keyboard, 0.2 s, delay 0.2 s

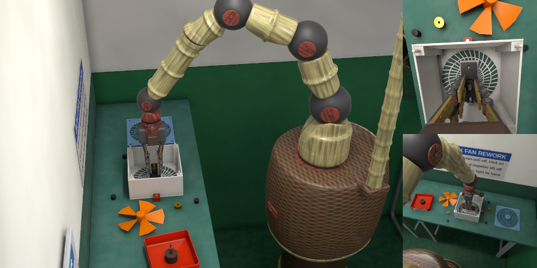R -162 1284 1580, 1 100 -1, -99 1 -11, 20. Base. Camera 1344, 0 59 81, 100 0 0

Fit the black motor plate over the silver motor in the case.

> f1 x9
